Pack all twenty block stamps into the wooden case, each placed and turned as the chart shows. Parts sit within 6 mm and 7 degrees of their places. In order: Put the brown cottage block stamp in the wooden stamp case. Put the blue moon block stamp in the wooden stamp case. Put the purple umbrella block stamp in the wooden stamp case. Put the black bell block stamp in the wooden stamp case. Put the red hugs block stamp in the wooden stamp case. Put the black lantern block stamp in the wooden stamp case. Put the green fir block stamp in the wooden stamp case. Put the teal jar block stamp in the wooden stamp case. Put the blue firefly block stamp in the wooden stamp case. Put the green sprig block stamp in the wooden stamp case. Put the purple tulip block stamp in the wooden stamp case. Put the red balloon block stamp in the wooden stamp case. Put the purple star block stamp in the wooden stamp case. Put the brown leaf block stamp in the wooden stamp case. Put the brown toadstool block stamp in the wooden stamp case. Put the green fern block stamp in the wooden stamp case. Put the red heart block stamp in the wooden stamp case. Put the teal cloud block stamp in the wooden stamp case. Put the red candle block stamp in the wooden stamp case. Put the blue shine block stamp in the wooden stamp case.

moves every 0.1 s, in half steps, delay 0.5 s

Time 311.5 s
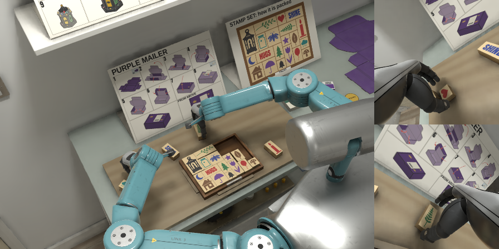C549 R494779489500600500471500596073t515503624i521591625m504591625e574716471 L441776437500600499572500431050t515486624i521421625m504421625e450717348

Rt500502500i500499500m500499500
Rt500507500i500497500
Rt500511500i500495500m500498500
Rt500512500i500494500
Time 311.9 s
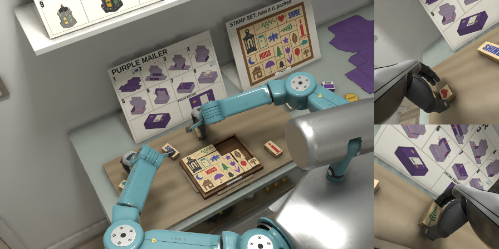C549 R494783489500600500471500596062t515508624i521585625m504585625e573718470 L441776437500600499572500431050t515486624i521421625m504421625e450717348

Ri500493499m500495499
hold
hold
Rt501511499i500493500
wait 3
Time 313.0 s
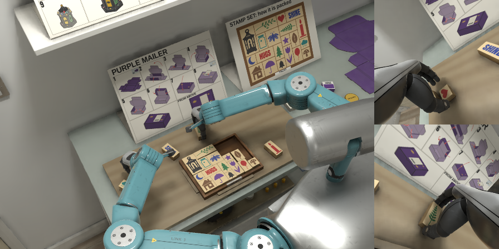C549 R494783489500600500471500596059t515510625i521583625m504584625e573718470 L441776437500600499572500431050t515486624i521421625m504421625e450717348

R509446493500484500500e523462516
R521460486500464500500
R532476478500442500500
R540490475500430500500
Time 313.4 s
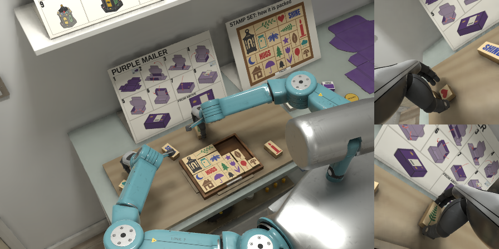C549 R494780489500600500471500596059t515510625i521583625m504584625e573717470 L441776437500600499572500431050t515486624i521421625m504421625e450717348

R542498471500424500500e585496543
R543500469498422500500e578496534
R543500469498424500500e574502528
R542500471498424500500e565504521
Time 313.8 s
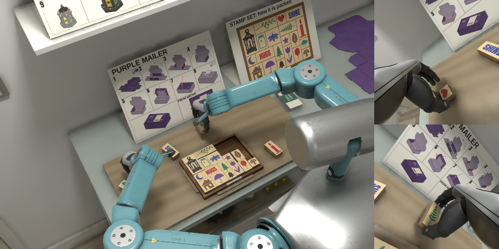C549 R497771487500600500453500588059t515510625i521583625m504584625e579710474 L441776437500600499572500431050t515486624i521421625m504421625e450717348

R542502471498422500500
R540504471500422500500
R541508469500424500500
R538510471498428500500
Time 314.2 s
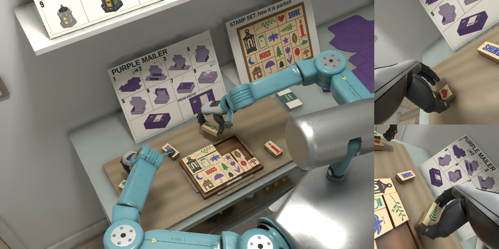C549 R506770481500600501414500551059t515510625i521583625m504584625e596708483 L441776437500600499572500431050t515486624i521421625m504421625e450717348

R536510475498434498500
R528512480498446500500
R519514485498462500500
R511510493500480500500
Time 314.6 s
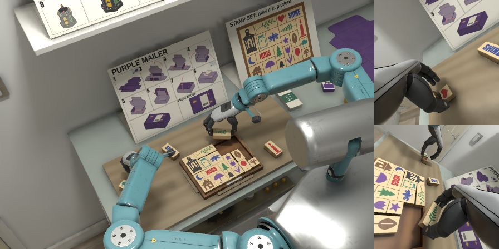C549 R515770474500600501400500498059t515510625i521583625m504584625e608710487 L441776437500600499572500431050t515486624i521421625m504421625e450717347

hold
hold
R498518502496498498500 L500512502502500500500t500497500i500503500m500503500
R498534500e492516497 L500526502t500495500i500505500m500505500
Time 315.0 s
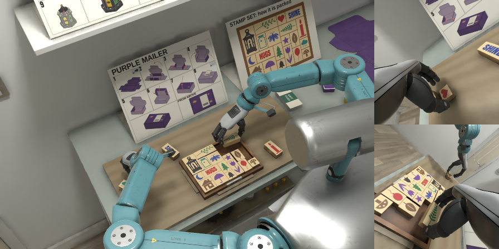C549 R521772469499600500410499456059t515510625i521583625m504584625e613716488 L441776437500600499572500431050t515486624i521421625m504421625e450717348

R500538496498498500500e496514500 L500532500t500495500m500505500
R505530492 L500528500t500496500i500505500m500505500
R507522490 L500518500t500496500i500505500m500505500
R505514492 Li500505500m500505500
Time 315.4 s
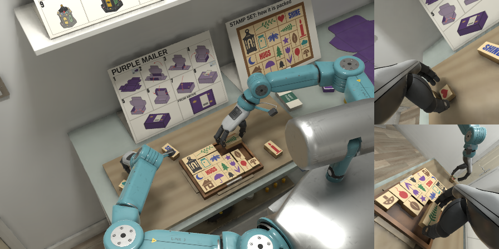C549 R522773469499600500413500451059t515510625i521583625m504584625e613718488 L441776437500600500572500431050t515486624i521421625m504421625e450717348

Lt500497500i500505500m500505500
Lt500496500i500505500m500505500
L500502500i500505500m500505500
Lt500496500i500505500m500506500
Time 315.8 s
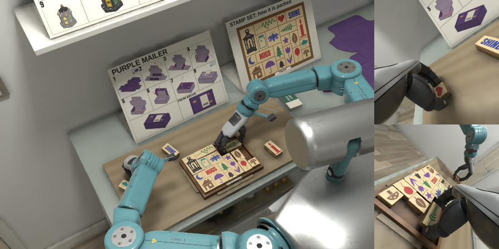C549 R523781468500600499414499449059t515510625i521583625m504584625e612721487 L441782437500600500572500431039t515481624i521426625m504427625e450720348

Rt500508500i500495500m500497500 Lt500498500i500501500m500501500
Rt500503500i500498500m500499500 Lt500494499i500503499m500501499
R500500500498500502500t500499500i500501500m500501500 Lt501490498i500505498m500502498
Rt500499500i500501500m500501500 Lt501489498i500506498m500503498
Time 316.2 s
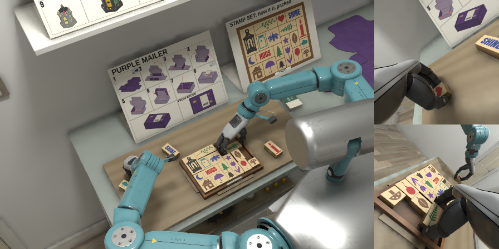C549 R523782467500600499414499449059t515510624i521583625m504584625e613722487 L441783437500600500572500431030t515477624i521432625m504433626e450720348

R500498500498500506500t500498500i500502500m500502500 Lt501489498i500507499m500505499
R504494502490502521500t500497500i500502500m500502500 Li500507499m500505499
R506488504481504535500t500494500i500506500m500505500
R498490502t500490500i500510500m500510500
R484496497498500506500t501488500
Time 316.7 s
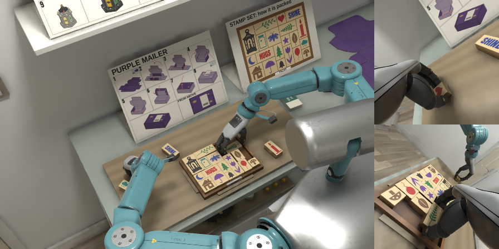C549 R523782467499600498414499449061t515509624i521585625m504585625e613722487 L441783437500600500572500431027t515476624i521434625m504434625e450720348

R475498488t500488499
R477500484t500492499 L500498500
R479500484t500499500 L500480500
R481500484t500503500e480492498 L502460500
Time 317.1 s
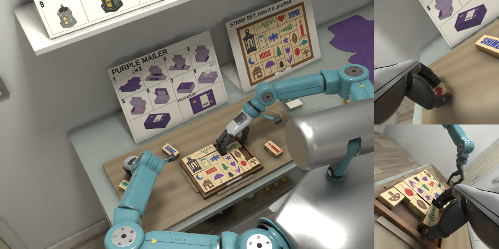C549 R523780467484598490414481452067t515507625i521589625m504589625e620727488 L441783437500600500572500431027t515476624i521434626m504434626e450720348

R487500489 L510446505500508500500
L523444512498518500500
R504500502 L554460526498538500500e501478510
R510496505 L583478543500560500500e502486520
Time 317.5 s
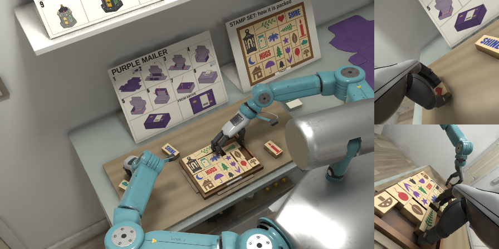C549 R519780465484598490415481451087t515494624i521596625m504596625e617728487 L441782437500600500572500431027t516476624i521434626m504434626e450720348

R510484505505498492500 L600492550500574498500e504494530
R508470505509498487500 L606498552500578498500e507500543
R513466515509508483500 L606500552500578498500e510502553
R528468528507518483500 L606500554500578498500e513504561
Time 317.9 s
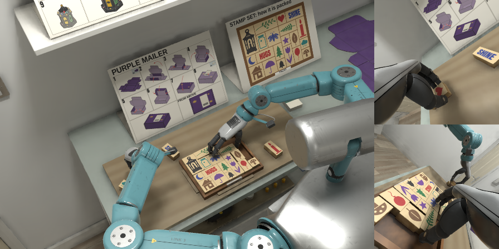C549 R516780463484598490415481451084t515497624i521596625m504596625e614727487 L444771439500600500566500425027t516476624i521434626m504434626e450717347

R546476548507532485500 L608500555500580500500e519510570
R559484563505540486500 L608500555502580500500e526514578
R571480572503546492500 L608500553502580498500
R577474574500550498500 L606502552500578500500
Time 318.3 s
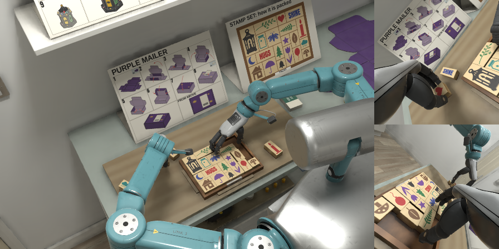C549 R518775464490599494414488450083t515497624i521596625m504596625e614723487 L466770449500600499518499402027t516476624i521434626m504434626e451715354

R576468576500550500500 L600504550500574500500
R574468576500548498500e581480484 L593510545502568500500
R571470572500546498500 L573516536502554500500
R565474565500544500500 L552518526502540500500
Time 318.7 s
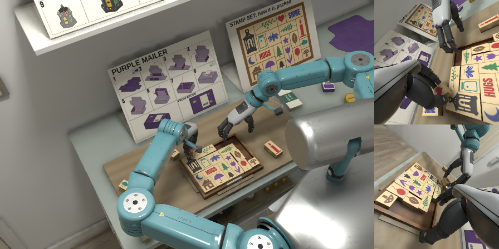C549 R529771475500600500404500473083t515497624i521596625m504596625e621714488 L488770460500600500461500408027t516476624i521434626m504434626e455716369

R552480552500534500500 L527512514500522500500
R535484537500524498500
R519490519500512498500
hold
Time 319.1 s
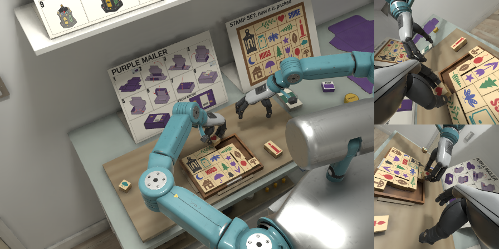C549 R545764491500600500400500509083t515497624i521596625m504596625e639710486 L509771470500600500421500439027t516476624i521434626m504434626e467722388

hold
R498502500502500500500
hold
R500500498500500500500
